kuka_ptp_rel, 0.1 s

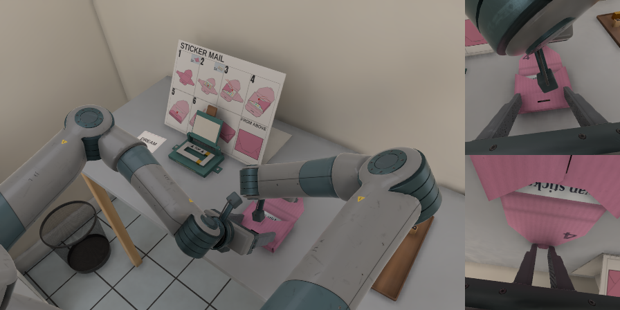R joints 101 29 -126 109 -137 71 -63, 727 -209 18, 66 -22 -72, 32 95 0, 23. L joints 92 0 -108 118 41 -85 109, 542 -146 39, 64 -22 -73, -32 -95 0, 88. Torso joints 610. Camera 34 -343 845, 65 30 -70, 33 -94 -10

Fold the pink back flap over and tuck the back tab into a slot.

R: PTP_REL {A1 -0.04, A2 0.09, A3 -0.04, A4 0.20, A5 -0.40, A6 0.06, A7 0.37}
R: GRIP(33.8)
L: GRIP(88.0)
